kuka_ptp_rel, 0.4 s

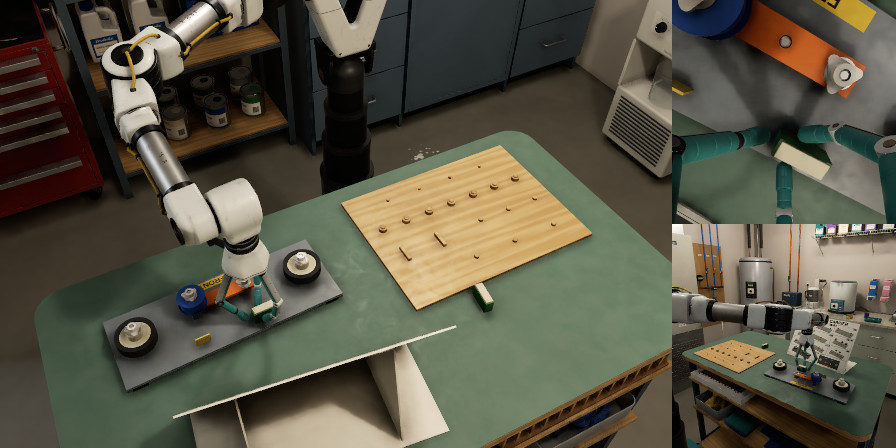R joints 83 67 -93 71 -90 79 94, 556 -484 38, 1 1 -100, -2 100 1, 30, tips 0 -21 199, 18 11 199, -19 11 199. Torso joints 397. Base. Camera 1289 -651 1066, -62 29 -73, 45 89 -2

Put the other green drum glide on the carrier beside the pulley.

PTP_REL {A1 1.57, A2 0.29, A3 0.62, A4 0.71, A5 -0.08, A6 2.22, A7 -1.10}
GRIP(31.9)
SET_thumb({thumb_x 0.0, thumb_y -1.1, thumb_z 1.0})
